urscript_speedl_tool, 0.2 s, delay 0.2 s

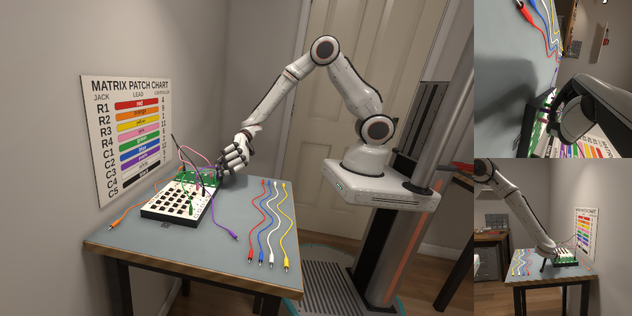R -51 349 783, -79 51 -35, 41 -1 -91, 0, tips 22 56 154, 26 75 156, 9 64 90, -14 60 80, -31 59 73. Base. Camera 413, 3 34 94, 100 -9 0

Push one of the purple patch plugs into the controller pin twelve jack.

speedl(in_tool([-0.065, -0.013, -0.024, 0.03, -0.06, -0.05]), a=5)
rq_move(255)
set_thumb([-0.015, -0.162, 0.126])
set_index([-0.030, 0.157, 0.123])
set_middle([0.000, -0.011, 0.044])
set_ring([0.001, -0.013, 0.027])
set_little([0.002, -0.010, 0.022])
set_base([0.000, 0.000, 0.00])
